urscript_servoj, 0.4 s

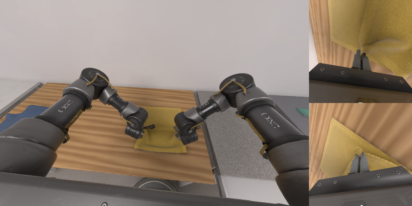R joints 86 6 -131 117 -68 -53 71, 469 -135 185, 54 -1 -84, -62 -68 -39, 4. L joints 85 8 -129 116 -67 -52 -71, 474 125 185, 54 0 -84, -84 1 -54, 3. Torso joints 806. Base. Head 5 48. Camera 129 6 828, 67 6 -74, 9 -100 0
servoj([1.4992, 0.1104, -2.2932, 2.0441, -1.1798, -0.9170, 1.2470]) # right
rq_move(245) # right
servoj([1.4809, 0.1362, -2.2459, 2.0204, -1.1630, -0.9118, -1.2339]) # left
rq_move(248) # left
set_torso([0.806])
set_base([0.000, 0.000, 0.0000])
set_head([0.0881, 0.8377])

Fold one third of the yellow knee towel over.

servoj([1.4291, 0.1599, -2.2572, 1.9519, -1.1241, -1.0043, 1.0865]) # right
rq_move(251) # right
servoj([1.4064, 0.1771, -2.2108, 1.9297, -1.1096, -1.0061, -1.3786]) # left
rq_move(255) # left
set_base([0.000, 0.000, -0.0003])
set_head([0.0906, 0.8373])
